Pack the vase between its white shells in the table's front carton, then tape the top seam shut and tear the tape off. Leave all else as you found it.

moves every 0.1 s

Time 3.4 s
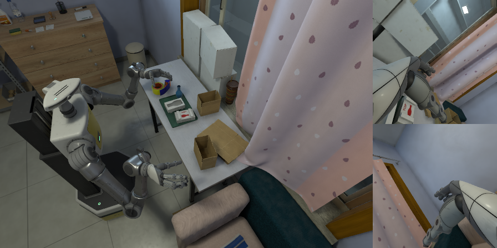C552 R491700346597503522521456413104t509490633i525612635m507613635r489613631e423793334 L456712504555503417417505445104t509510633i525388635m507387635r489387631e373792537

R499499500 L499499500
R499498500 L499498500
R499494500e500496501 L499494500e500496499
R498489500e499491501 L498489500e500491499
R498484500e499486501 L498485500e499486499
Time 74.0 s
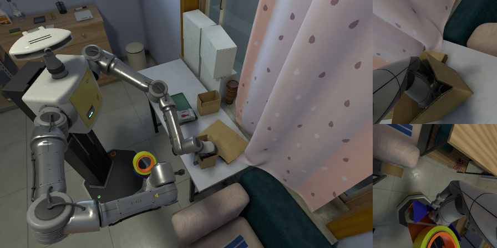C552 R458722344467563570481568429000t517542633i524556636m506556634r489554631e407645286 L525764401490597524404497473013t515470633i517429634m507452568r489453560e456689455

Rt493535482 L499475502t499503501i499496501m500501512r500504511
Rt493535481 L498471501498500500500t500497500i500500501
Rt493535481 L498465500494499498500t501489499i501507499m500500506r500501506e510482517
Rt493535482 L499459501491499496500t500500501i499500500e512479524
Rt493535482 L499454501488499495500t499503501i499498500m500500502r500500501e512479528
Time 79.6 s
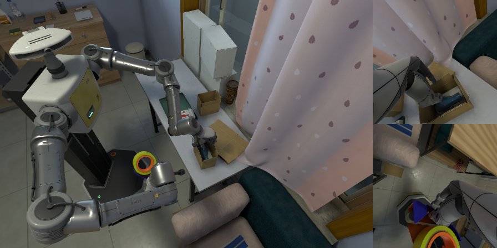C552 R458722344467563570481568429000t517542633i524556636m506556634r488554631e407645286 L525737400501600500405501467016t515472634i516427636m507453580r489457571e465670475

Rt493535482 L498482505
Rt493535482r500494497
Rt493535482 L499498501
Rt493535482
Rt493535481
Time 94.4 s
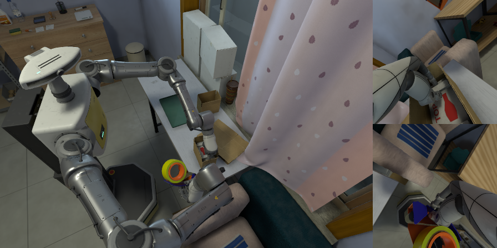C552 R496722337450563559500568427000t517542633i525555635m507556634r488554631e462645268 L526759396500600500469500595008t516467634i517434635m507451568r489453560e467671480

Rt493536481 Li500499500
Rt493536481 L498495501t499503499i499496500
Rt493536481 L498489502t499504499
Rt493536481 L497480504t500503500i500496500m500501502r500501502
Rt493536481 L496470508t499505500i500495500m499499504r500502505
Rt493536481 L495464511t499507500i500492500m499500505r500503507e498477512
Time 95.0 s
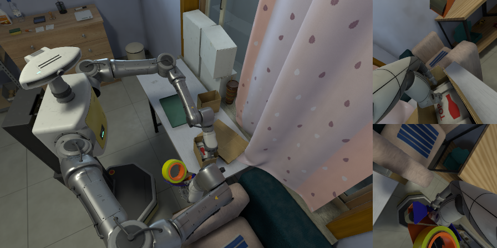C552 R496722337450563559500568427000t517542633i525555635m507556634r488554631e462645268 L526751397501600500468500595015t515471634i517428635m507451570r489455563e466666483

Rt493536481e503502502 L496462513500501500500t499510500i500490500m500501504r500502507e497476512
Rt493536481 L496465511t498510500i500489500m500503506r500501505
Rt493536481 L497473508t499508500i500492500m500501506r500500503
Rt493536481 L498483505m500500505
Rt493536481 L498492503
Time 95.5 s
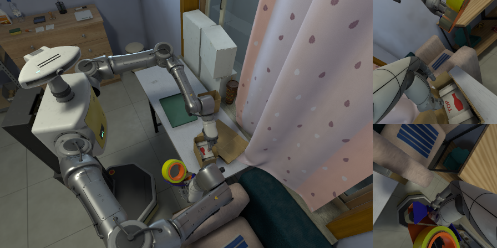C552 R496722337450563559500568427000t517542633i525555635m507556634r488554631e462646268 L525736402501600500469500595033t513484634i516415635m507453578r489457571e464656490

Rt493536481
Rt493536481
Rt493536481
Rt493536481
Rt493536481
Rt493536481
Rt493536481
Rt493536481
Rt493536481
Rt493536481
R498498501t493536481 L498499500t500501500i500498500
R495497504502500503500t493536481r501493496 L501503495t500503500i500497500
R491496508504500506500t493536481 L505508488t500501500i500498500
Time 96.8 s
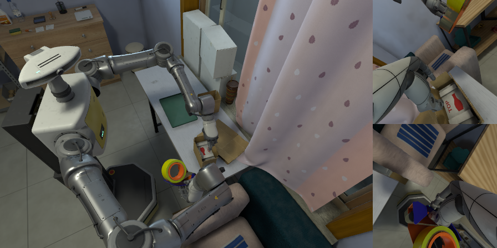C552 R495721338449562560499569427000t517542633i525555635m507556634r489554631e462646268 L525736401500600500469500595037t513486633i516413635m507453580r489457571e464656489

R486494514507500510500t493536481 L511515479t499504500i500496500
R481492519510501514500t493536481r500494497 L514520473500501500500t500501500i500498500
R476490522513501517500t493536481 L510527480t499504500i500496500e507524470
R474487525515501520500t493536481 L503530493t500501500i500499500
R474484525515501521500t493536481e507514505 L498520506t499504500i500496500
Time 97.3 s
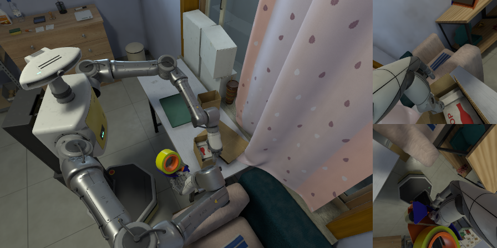C552 R485716348437535570478578441000t517542633i526555635m507556634r489554630e463652269 L531749391499600500470500595043t512490634i516408635m507453580r489457571e468667476

R476482525515502521500t493536481e506515504 L494507515t500501500i500499500
R479481523516503521500t493536481e505518504 L492498520t499504500i500496500
R481482520516503521500t493536481e504521504 L492495521t499506500i500494500
R485481518516503521500t493536481 L493497520
R487480517515504521500t493536481 L493501519
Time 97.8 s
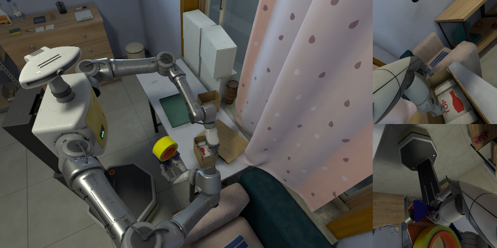C552 R475705360436489576446576465000t517542633i526555635m507556634r489554630e465660270 L528750401501600500470500595053t511496634i516401635m507453580r489457571e466666484

R490481516515504521500t493536481 L493507518
R492481516515505520500t493535482i494477488 L494511517
R495482515515506520500t493535482 L495514511
R497483514514506521500t493535481i494476487 L497512506
R499485512514506521500t493534482 L498502502i500501501
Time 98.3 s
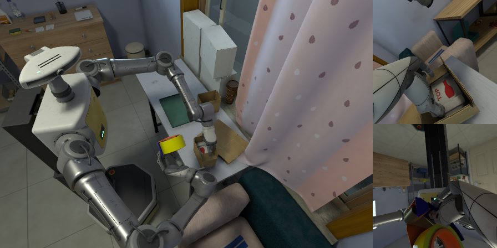C552 R473693368455448573418556489000t517543633i525557636m507556634r489554630e465671270 L526756407500600500470500595054t511497634i516400635m507453580r489457571e463670489

R501485512513507521500t493534482e500521504 L498488501e501492500
R504487512512508521500t493534482r500495497e500520504 L498475500e501484500
R505489512512508521500t493534482 L498469500e501482501
R506491512512508521500t493534482 L498471501
R508493512511508521500t493534482 L499478501
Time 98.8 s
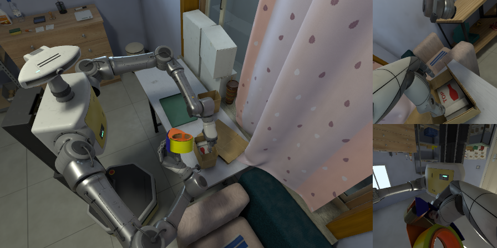C552 R477686374491421561402519511000t517543633i525557636m507556634r489554630e464682272 L525744407500600500470500595054t511497634i516401636m507453580r489457571e463661491

R510496511509508521500t493534482 L499488501
R511498511508509521500t493534482 Li500500499
R511501511508510522500t493534482i494475486r500496498 L498499500
R511503511507510522500t493534482e495522504
R511506510505510522500t493534482e495519504 Li500499500
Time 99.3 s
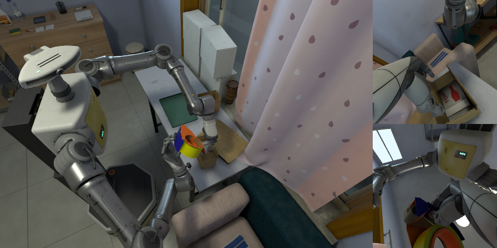C552 R486686378534418545407476527000t517543633i525556636m507556634r489554630e461695274 L526742407500600500470500595054t511497634i516401635m507453580r489457571e463660492

R512509510504510523500t493534482e493520504
R511512510503510523500t493534482e492520504
R510516510501511522500t493534482e491519503
R509519510499511522500t493534482e490518502
R508521509498511523500t493534482e490516502
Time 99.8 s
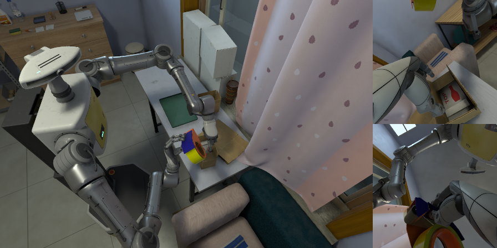C552 R495695383573439531432440541000t517543633i525556635m507556634r489554630e456706276 L526742407500600500470500595055t511497634i516400635m507453580r489457571e463660492

R505524508496511523500t493534482
R501527507494510522500t493534482
R498526506493509519500t493534482
R496523506493508517500t493534482
R496517505494506513500t493534482e498504501
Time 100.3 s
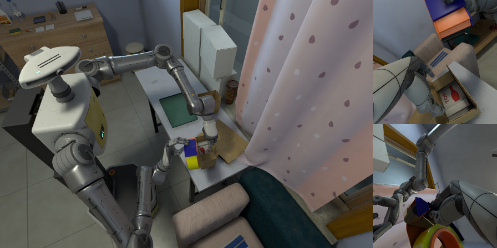C552 R497711386595474519468424557000t517543633i525556635m507556634r489554630e449714276 L525742407500600500470500595055t511497634i516400635m507453580r489457571e463660492

R497512503495503509500t493534482
R498505502t493534482
R498501501499501501500t493534482
Rt493534482i494474486
R499498501499500500500t493534482
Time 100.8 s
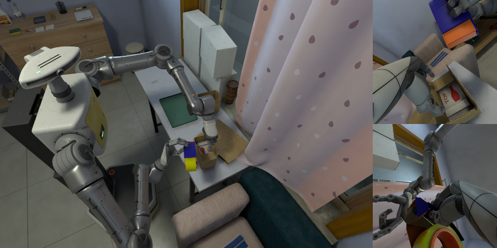C552 R497715386597483516476424561000t517543633i525556636m507556634r489554630e449715276 L526742407500600500470500595055t511497634i516400635m507453580r489457571e463660492

Rt493534482
Rt493534482
Rt493534482
Rt493534482
Rt493534482r501497499
R498499502t493534482
Rt493534482
Rt493534482r500498499
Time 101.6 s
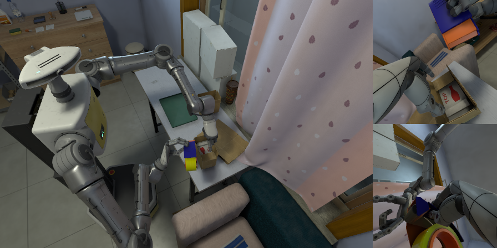C552 R497715386597483517476425561000t517543633i524557636m507556634r490553630e449714276 L526742407500600500470500595055t511497634i516400635m507453580r489457571e463660492

Rt493534482
Rt493534482
Rt493534482 L497499505499500499500
Rt493534482 L494499514496499499500
Rt493534482 L492501523493499498500
Rt493534482 L490507529492499497500e482514532
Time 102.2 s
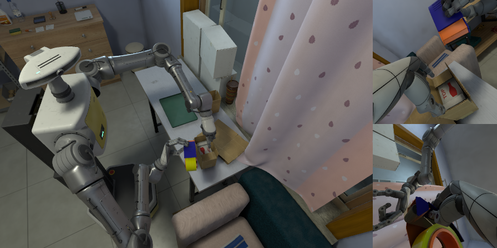C552 R496715386597483517476425561000t517543633i524557636m507556634r489554630e449714276 L524742414503600493469507595055t511497634i516400635m507453580r489457571e460662499

Rt493534482 L491512524493499498500e485516524
R499498501t493534482 L496516509496500499500e495517506
R499501503500499500500t493534482 L500514494
R497506508500497501500t493534482 L504506485
R495511517499494503500t493534482 L506500482
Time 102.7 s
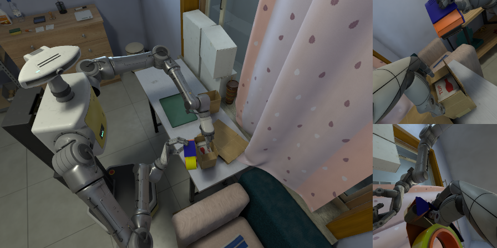C552 R496717389597484520475424560000t517543633i524557636m507556634r489554630e449715278 L524748414504599488469512594055t511497634i516400635m507453580r489457571e457668502

R493516527499491504500t493534482 L508501484501500500500
R491520534499489505500t493534482 L509506486502500500500
R491521536500488506500t493534483e512511521 L510511487505500501500
R493519531500489506500t493534483e513508520 L509514490507500502500
R494515523499492505500t493534482e509505515 L505515495507500502500
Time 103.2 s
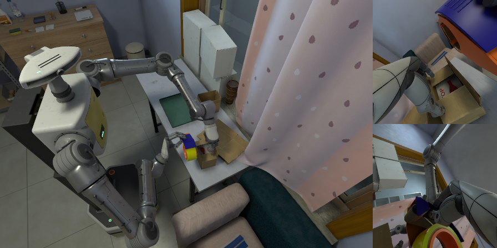C552 R492728407592493538472422555000t517543633i524557636m507556634r489554630e454721287 L529754407501600496469504595055t511498634i516400635m507453580r489457571e463671490

R495508515499494503500t493534482 L501512499506500501500
R496502508t493534482
R498500502t493534482
Rt493534483
R500499500t493534483
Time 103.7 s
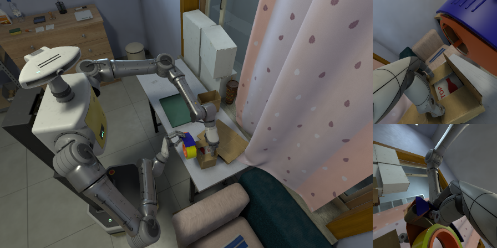C552 R491730409591495541471421554000t517543633i524557636m507556634r489554630e455722290 L529756408500600500469500595055t511498634i516400635m507453580r489457571e464671487

Rt493534482
Rt493534482 Li500501501
Rt493534482
R500499500t493534482
Rt493534482 Li500501500
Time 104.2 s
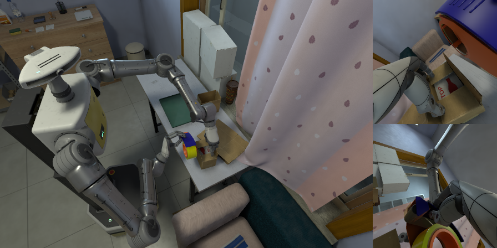C552 R492730409591495541471421554000t517543633i524557636m507556634r489554630e455722290 L529756408500600500469500595055t511497634i516400636m507453580r489457571e464671487

Rt493534482
Rt493534482i494473485
Rt493534483
R504499503t493534483
R511499505t493534483i494474486 Li500501499
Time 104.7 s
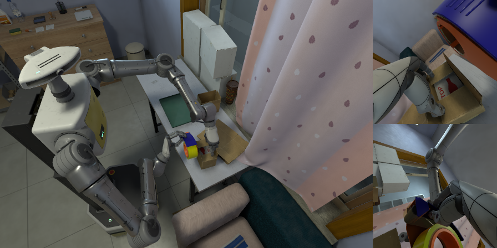C552 R493730410591495541471421555000t517543633i526556636m507556634r489554630e455722290 L529756408500600500469500595055t511498634i516400636m507453580r489457571e464671487

R515499506t493534483
R516500506499501500500t493534483r500498499
R516501506t493534482i494473485
R516502506t493534482e510497509
R515504506t493534482e509498510
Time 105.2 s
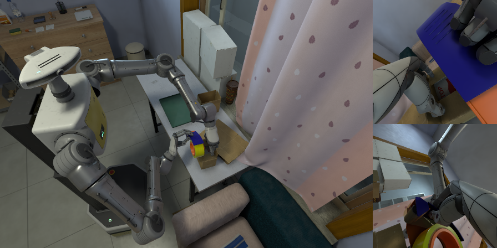C552 R502731413591495540472421555000t517543633i525557636m507556634r489554630e459721294 L529756408500600500469500595055t511497634i516401635m507453580r489457571e464671487

R513507505t493534483e506500510 Li501501501
R509511504t493534483
R506513503t493534483 Li500502501
R503513501t493534483i494474486 L498492500t499503500i500498500
R501512501500500501500t493534483 L499483500i500496500
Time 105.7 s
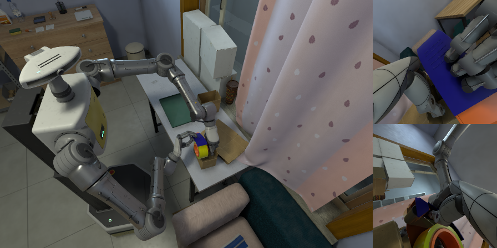C552 R507738414591496540472421555000t517543633i525556636m507556634r490555630e460723298 L529754408500600500469500595057t510499634i516400636m507453580r489457571e464671487

R499507501t493534483 L502471501e502483500
Rt493534482i494474485 L505465502t500501500
Rt493534482 L518474507
Rt493534483 L529491511
Rt493534483i494474486 L524508508
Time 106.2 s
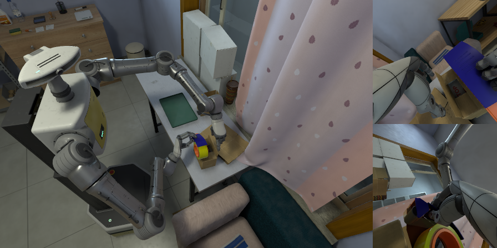C552 R507739415591496540472421555000t517543633i525556635m507556634r490555631e459724298 L537743410500600500469500595060t510501634i516397636m507453580r489457571e465666486

R500499500t493534483 L510519504
Rt493534483 L495515499
Rt493534482m499495497 L485506496e499499504
Rt493534482 L480500495e498492508
Rt493534482 L478500495e499493507
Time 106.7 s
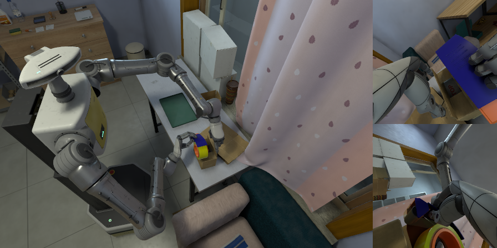C552 R507739414591496540472421555000t517543633i525556636m506556634r490555631e459724298 L534749409500600500469500595060t510501634i516397636m507453580r489457571e465669486

Rt493534483 L481505495
R499499500t493533482 L484510496
R498493499t493533482 L490513497
R496485497t493533482 L497512499
R495477494499500499500t493533483e505489489 L499501500
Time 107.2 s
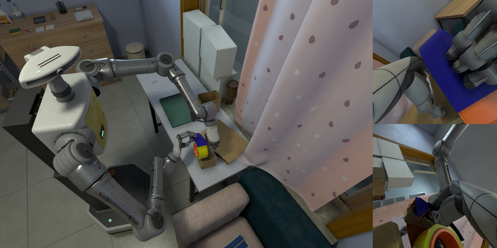C552 R507736414591496540473421555000t517543633i525556636m506556634r490554630e459722297 L530755408500600500469500595060t510501634i516397636m507453580r489457571e464670487

R495474489t493533483e506484485 L499486501500499500500t500501500i500499500
R501478480497500497500t493533483i494473485 L500472503499497500500t499505500i500496500
R508484471495500496500t493533483 L499467504497494501500t499508500i500493499
R513489467494499495500t493533483 L497477508495487503500t499507500i500493499e495482514
R514492467494499495500t493533483 L494490511492480504500e493483517
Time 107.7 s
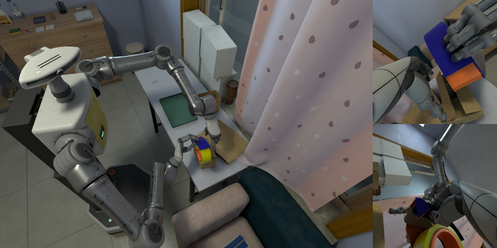C552 R510726400591494541468427561000t517543633i525556636m506556634r490554630e460711284 L529743410498600495455504589072t509509633i516388634m507453580r489457571e463661492

R511494474495500496500t493533483 L493497513491477505500e491488519
R507496482496500497500t493533483e499491492 L491498514490476505500e488500524
R503497491t493533483e500492494 L489499513489475505500e482523531
Rt493533483e502495500 L488499513489475505500
Rt493533483 L489500513489475505500
